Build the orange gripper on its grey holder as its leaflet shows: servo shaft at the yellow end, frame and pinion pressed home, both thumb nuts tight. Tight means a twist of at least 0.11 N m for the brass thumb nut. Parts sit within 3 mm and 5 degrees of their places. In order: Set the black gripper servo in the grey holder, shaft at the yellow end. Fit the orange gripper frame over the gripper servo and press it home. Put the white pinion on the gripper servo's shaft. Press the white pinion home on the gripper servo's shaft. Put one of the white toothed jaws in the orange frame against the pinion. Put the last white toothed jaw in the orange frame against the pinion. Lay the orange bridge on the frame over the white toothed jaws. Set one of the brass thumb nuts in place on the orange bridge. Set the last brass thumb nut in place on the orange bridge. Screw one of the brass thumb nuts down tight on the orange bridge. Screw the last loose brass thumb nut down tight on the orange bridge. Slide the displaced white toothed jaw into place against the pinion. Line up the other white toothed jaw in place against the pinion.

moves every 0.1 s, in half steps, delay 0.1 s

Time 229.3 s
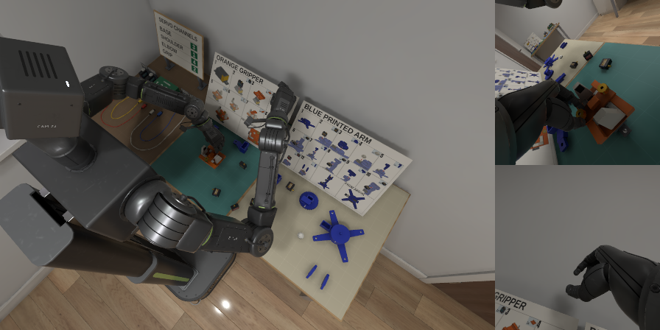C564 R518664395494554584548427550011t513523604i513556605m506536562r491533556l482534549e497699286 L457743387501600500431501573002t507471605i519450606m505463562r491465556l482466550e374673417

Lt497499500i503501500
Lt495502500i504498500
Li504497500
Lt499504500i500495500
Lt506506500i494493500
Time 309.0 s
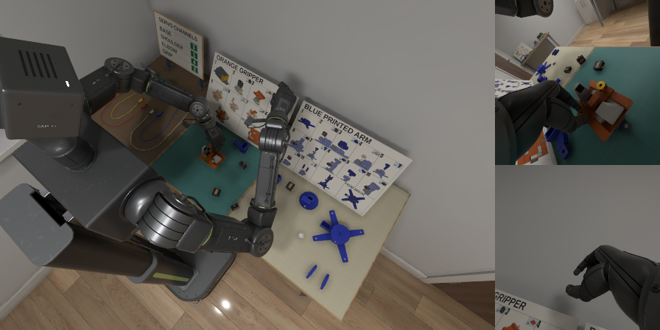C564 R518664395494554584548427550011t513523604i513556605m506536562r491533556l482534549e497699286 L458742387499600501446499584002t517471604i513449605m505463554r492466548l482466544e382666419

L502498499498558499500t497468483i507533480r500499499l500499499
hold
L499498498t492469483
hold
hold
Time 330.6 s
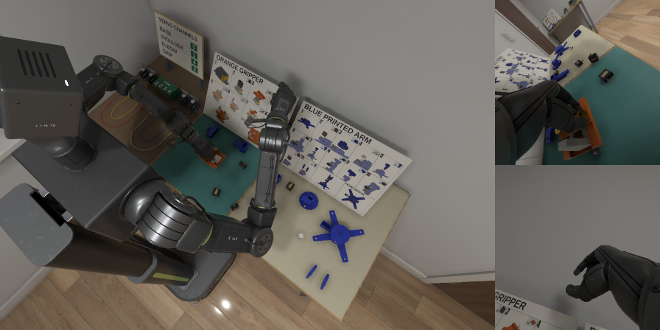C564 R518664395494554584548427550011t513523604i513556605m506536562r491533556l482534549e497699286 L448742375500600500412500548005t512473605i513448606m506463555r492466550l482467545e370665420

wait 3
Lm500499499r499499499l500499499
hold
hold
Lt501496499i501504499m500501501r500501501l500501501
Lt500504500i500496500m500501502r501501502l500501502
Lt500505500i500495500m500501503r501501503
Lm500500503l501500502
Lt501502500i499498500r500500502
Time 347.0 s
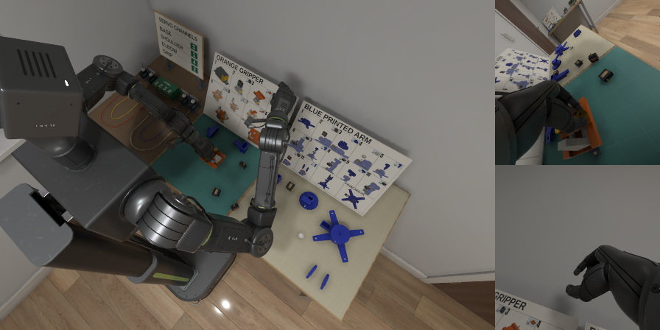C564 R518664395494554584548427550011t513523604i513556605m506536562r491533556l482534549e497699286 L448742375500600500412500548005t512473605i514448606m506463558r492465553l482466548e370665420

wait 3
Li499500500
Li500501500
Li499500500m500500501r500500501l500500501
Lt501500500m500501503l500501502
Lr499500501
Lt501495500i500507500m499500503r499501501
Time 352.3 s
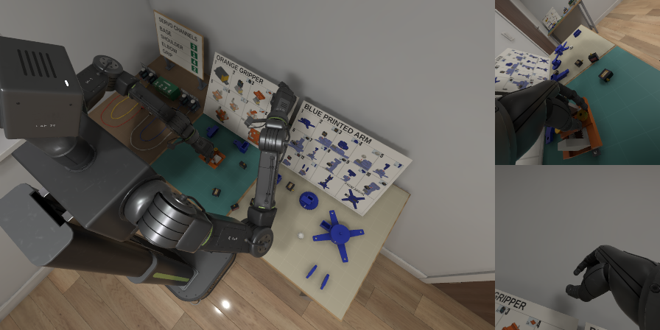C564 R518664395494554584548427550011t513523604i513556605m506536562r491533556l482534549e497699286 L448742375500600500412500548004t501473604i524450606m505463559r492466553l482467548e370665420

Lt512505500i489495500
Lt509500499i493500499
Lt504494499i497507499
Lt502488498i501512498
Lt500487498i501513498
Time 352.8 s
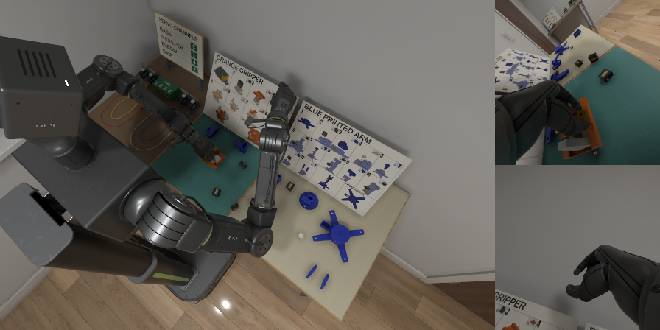C564 R518664395494554584548427550011t513523604i513556605m506536562r491533556l482534549e497699286 L448742375500600500412500548008t514476604i513447605m505463559r492466553l482467548e370665420

Lt498490498i502511497
Lt497490497i502511496
Lt497489497i503512496
Li503512496
Lt498488497i503512496
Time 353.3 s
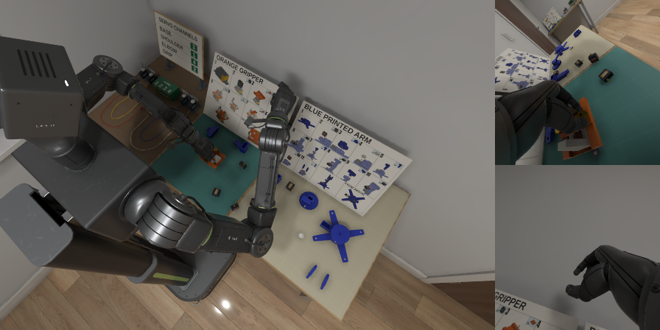C564 R518664395494554584548427550011t513523604i513556605m506536562r491533556l482534549e497699286 L448742375500600500412500548005t511473604i514449606m505463559r492466553l482467548e370665420

Lt499487497i503512496
Li502512496
Lt501487498i501513497
Li499512496
Lt496500500i503501500
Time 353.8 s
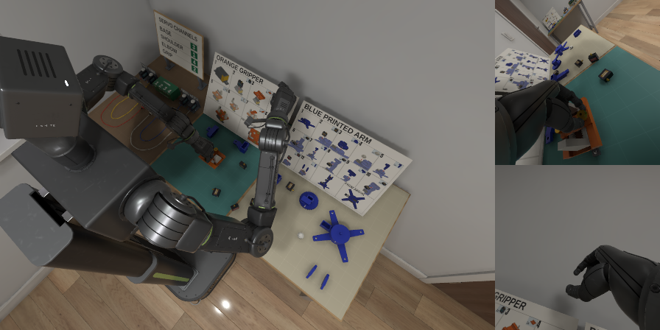C564 R518664395494554584548427550011t513523604i513556605m506536562r491533556l482534549e497699286 L448742375500600500412500548000t505470604i522453606m505463559r492466553l482467548e370665420

Lt495502500i504498500
Lt496503500i502496500
Lt502506500i498494500
Lt508507500i492493500
Lt512506500i489495500
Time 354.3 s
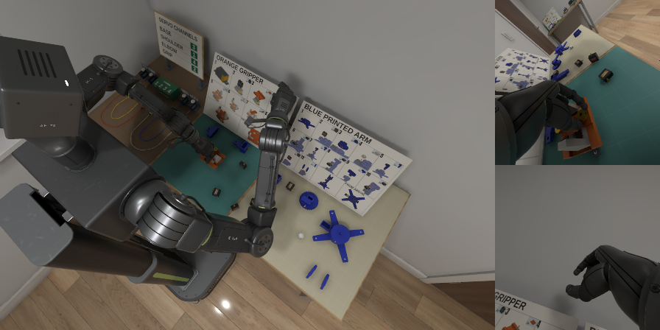C564 R518664395494554584548427550011t513523604i513556605m506536562r491533556l482534549e497699286 L448742375500600500412500548004t501473605i524450606m505463559r492466553l482467548e370665420

Lt510502500i491498500
Lt506496499i495504499
Lt502490498i499510498
Lt501487497i501514497
Lt498489497i502512497
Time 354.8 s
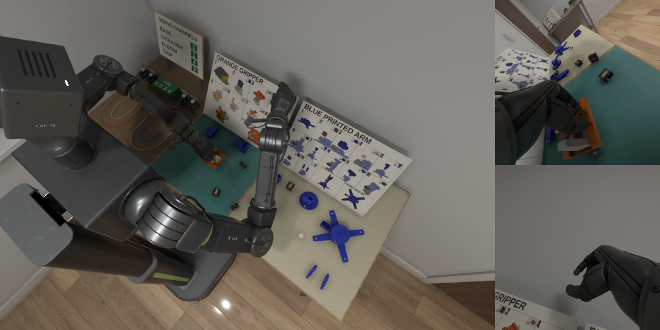C564 R518664395494554584548427550011t513523604i513556605m506536562r491533556l482534549e497699286 L448742375500600500412500548006t513474604i513448606m505463559r492466553l482467548e370665420

hold
Li503511496
Lt498489497i503512496
Lt498488497i503512496
Lt499487497i503512496
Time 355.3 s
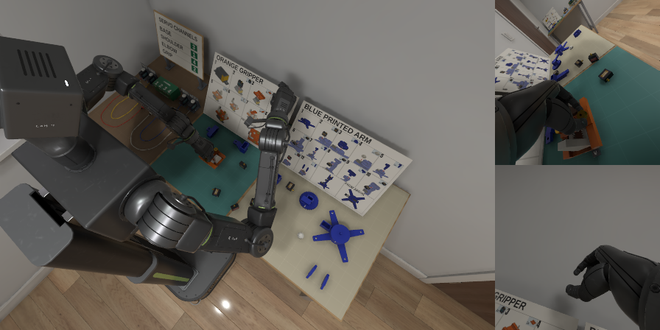C564 R518664395494554584548427550011t513523604i513556605m506536562r491533556l482534549e497699286 L448742375500600500412500548005t511473604i515450606m505463559r492466553l482467548e370665420

Lt499487498
Lt500487498i501512496
Li499512496
Lt497499500i503502500
Lt495501500i504499500
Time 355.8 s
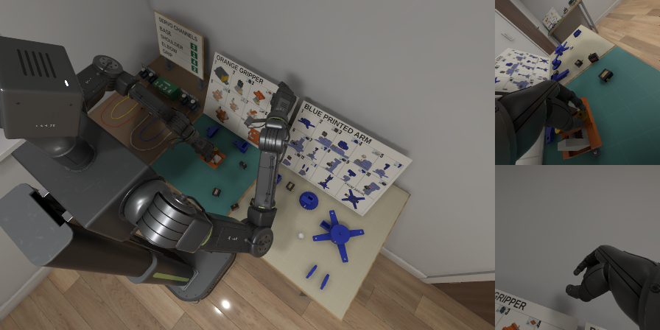C564 R518664395494554584548427550011t513523604i513556605m506536562r491533556l482534549e497699286 L448742375500600500412500548000t504470604i521452606m505463559r492466553l482467548e370665420

Lt496502500i504498500
Lt499504500i500496500
L499500498t506506500i495494500
Lt511507500i489494500
Lt512505500i490496500
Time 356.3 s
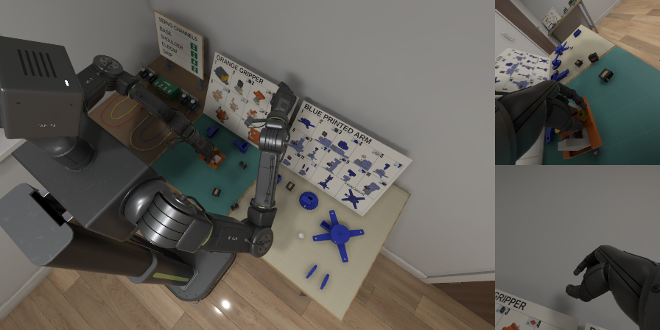C564 R518664395494554584548427550011t513523604i513556605m506536562r491533556l482534549e497699286 L448742375500600500412500548005t502474605i523448606m505463559r492466553l482467548e370665420

Lt508499499i494501499
Lt504492498i499508498
Lt501487497i501513497
Lt498488498i501512498
hold
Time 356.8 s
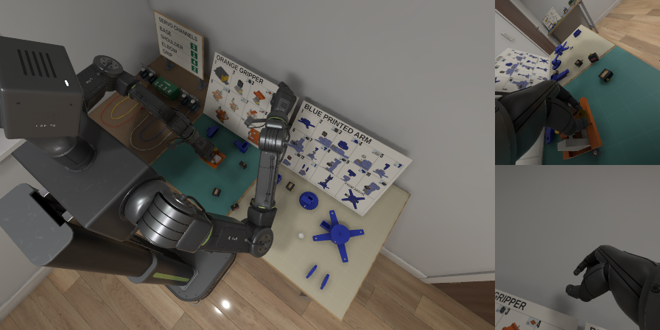C564 R518664395494554584548427550011t513523604i513556605m506536562r491533556l482534549e497699286 L448742375500600500412500548006t514474604i514449605m505463559r492466553l482467548e370665420

Li502511497
Lt498489497i503512496
Lt498488497
Lt498487497i503512496
hold
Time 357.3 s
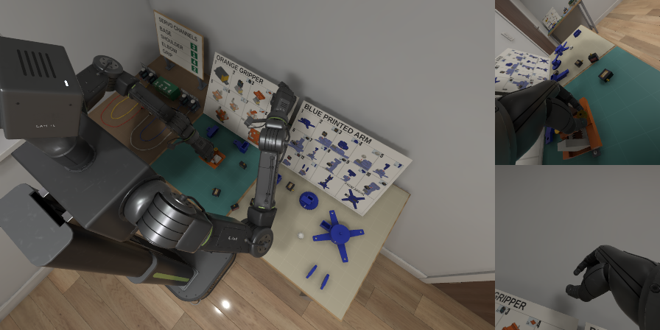C564 R518664395494554584548427550011t513523604i513556605m506536562r491533556l482534549e497699286 L448742375500600500412500548005t510473605i515450606m505463559r492466553l482467548e370665420

Lt500486497i502512496
Li501513496
Lt496497500i503503500
Lt495500500i503500500
Lt495502500i504498500
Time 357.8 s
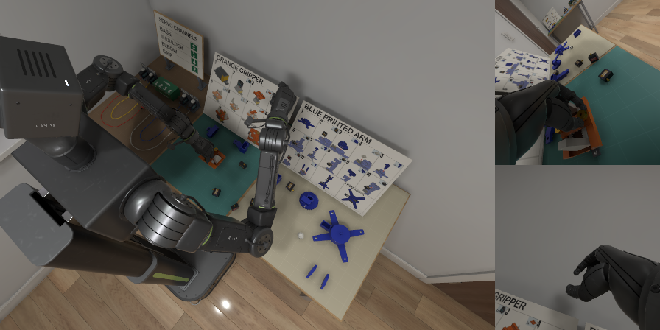C564 R518664395494554584548427550011t513523604i513556605m506536562r491533556l482534549e497699286 L448742375500600500412500548000t504470605i522453606m505463559r492466553l482467548e370665420

Lt498503500i502497500
Lt504505500i497495500
Lt509506500i490494500
Lt512505500i488495500
Lt509502499i492499499
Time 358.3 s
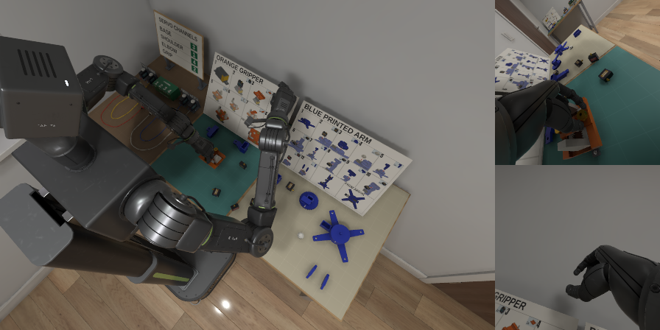C564 R518664395494554584548427550011t513523604i513556605m506536562r491533556l482534549e497699286 L448742375500600500412500548007t505475605i521447606m505463559r492466553l482467548e370665420

Lt505495499i497505499
Lt502489498i501511498
Lt501487497i501513497
Lt498489497
Li502511497
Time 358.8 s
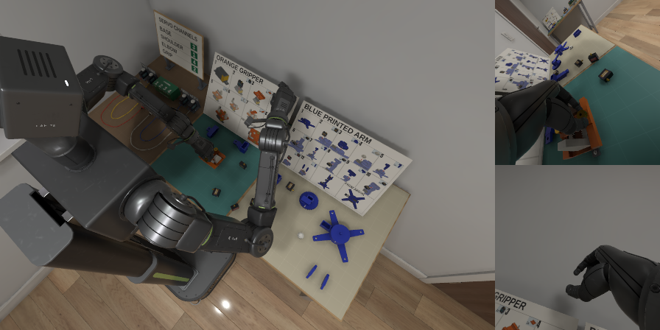C564 R518664395494554584548427550011t513523604i513556605m506536562r491533556l482534549e497699286 L448742375500600500412500548005t513474604i513449606m505463559r492466553l482467548e370665420

Lt498489497
Lt498489497i503511496
Lt498488497i503512496
Lt498487497i503512496
Lt499487498i502512497
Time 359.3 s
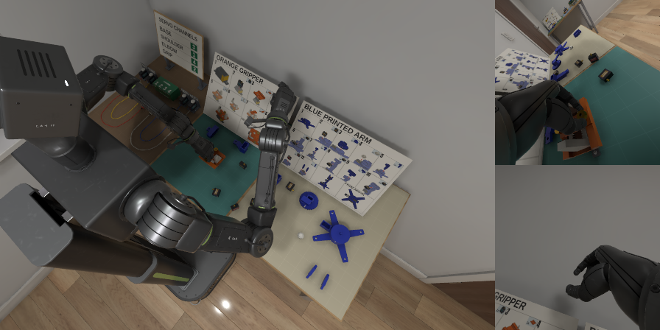C564 R518664395494554584548427550011t513523604i513556605m506536562r491533556l482534549e497699286 L448742375500600500412500548004t509473604i516450606m505463559r492466553l482467548e370665420

Lt500487498i501512497
Lt502487498i500512496
Lt496499500i503501500
Lt495501500i505498500
Lt496503500
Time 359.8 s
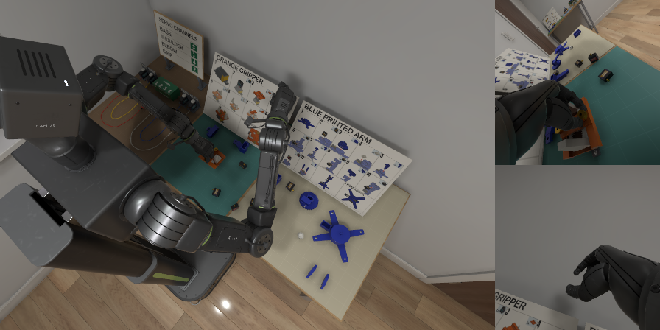C564 R518664395494554584548427550011t513523604i513556605m506536562r491533556l482534549e497699286 L448742375500600500412500548000t504470605i522453606m505463559r492466553l482467548e370665420

Lt501505500i499495500
Lt507506500i493494500
Lt512506500i489494500
Lt511503499i490498499
Lt507498499i495503499
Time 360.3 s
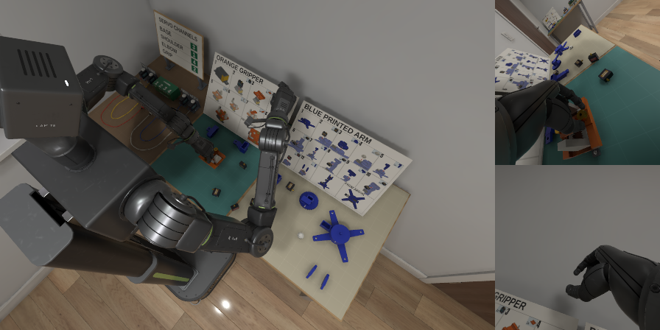C564 R518664395494554584548427550011t513523604i513556605m506536562r491533556l482534549e497699286 L448742375500600500412500548009t507476605i518446606m505463559r492466553l482467548e370665420

Lt503491498i499509498
Lt501487498i501513498
Lt498489497i501512497
Li502511497
Lt497489497
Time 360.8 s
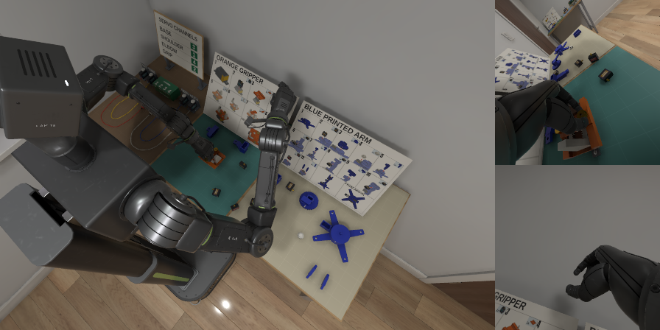C564 R518664395494554584548427550011t513523604i513556605m506536562r491533556l482534549e497699286 L448742375500600500412500548005t513474604i513449606m505463559r492466553l482467548e370665420

Li503511496
Lt498488497i503512496
Lt498487497i503512496
Li502512496
Lt501487498i502512497
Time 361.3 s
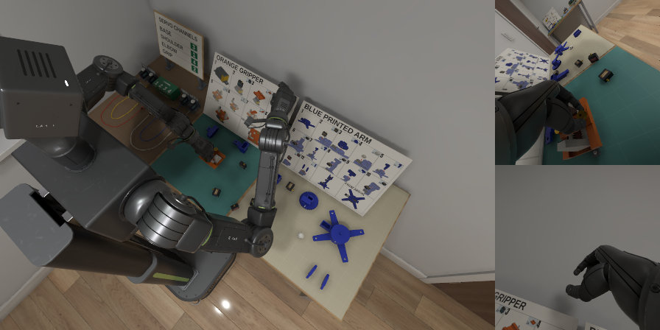C564 R518664395494554584548427550011t513523604i513556605m506536562r491533556l482534549e497699286 L448742375500600500412500548004t508473604i517450606m505463559r492466553l482467548e370665420

Lt502487498i501512496
Lt497498500i503502500
Lt495500500i503499500
Lt495502500i503498500
Lt499504500i501496500
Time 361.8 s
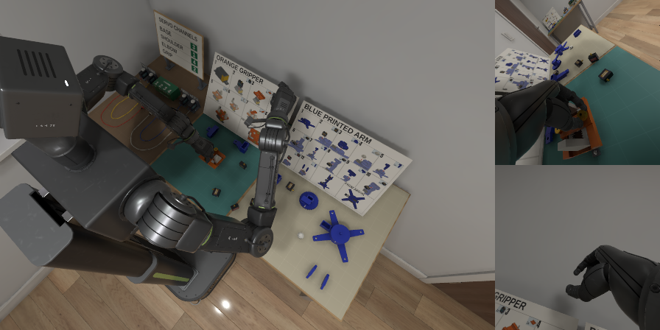C564 R518664395494554584548427550011t513523604i513556605m506536562r491533556l482534549e497699286 L448742375500600500412500548000t502470605i523452606m505463559r492466553l482467548e370665420

Lt505506500i496494500
Lt511507500i491494500
Lt512505500i489496500
Lt509500499i493500499
Lt504493499i497507499
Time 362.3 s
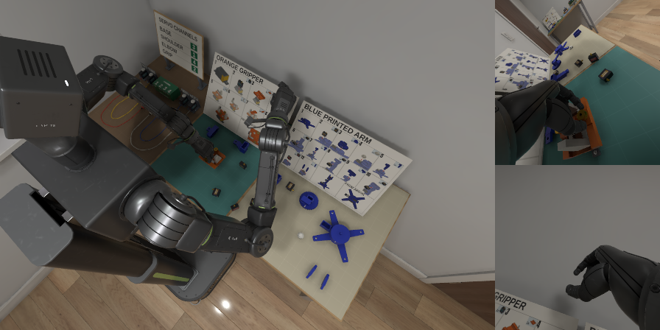C564 R518664395494554584548427550011t513523604i513556605m506536562r491533556l482534549e497699286 L448742375500600500412500548011t510477605i516445606m505463559r492466553l482467548e370665420

Lt501488498i501512498
Lt500488497i501513497
Lt498489497
Lt497489497i502511496
Li503512496
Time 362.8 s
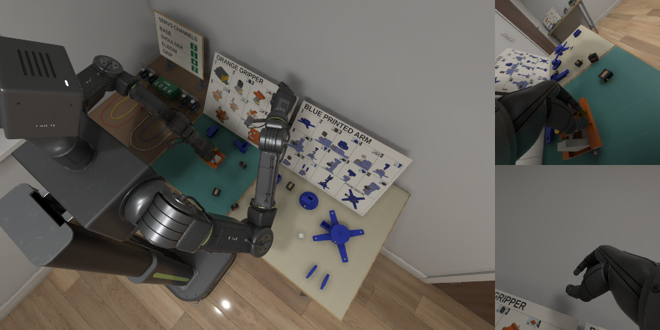C564 R518664395494554584548427550011t513523604i513556605m506536562r491533556l482534549e497699286 L448742375500600500412500548005t513474604i513449606m505463559r492466553l482467548e370665420

Lt498488497
Lt498488497i504512496
Lt498487497
Li502513496
Lt500487498
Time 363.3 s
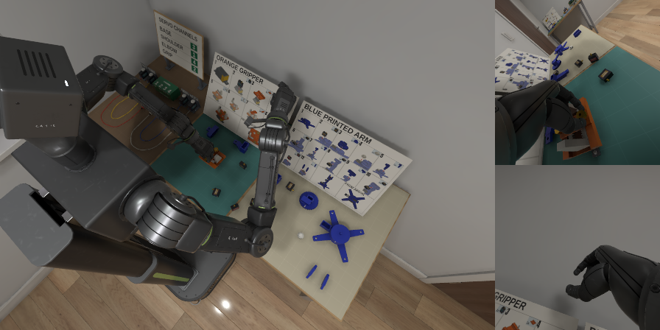C564 R518664395494554584548427550011t513523604i513556605m506536562r491533556l482534549e497699286 L448742375500600500412500548003t508472604i518451606m505463559r492466553l482467548e370665420

hold
Lt495499500i503500500
Lt494501500i505498500
Lt496503499i504497500
Lt502505500i499495500
